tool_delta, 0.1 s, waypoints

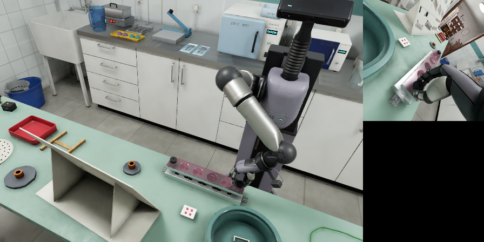R 242 687 555, 0 100 0, -94 0 35, 18, tips 12 22 104, 20 54 106, 5 52 104, -9 35 47. Base. Camera 765, 3 61 79, 100 -5 0

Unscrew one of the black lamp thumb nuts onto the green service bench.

R503500500500500375485t503518495i498484494m500493497r500499500 B500500500
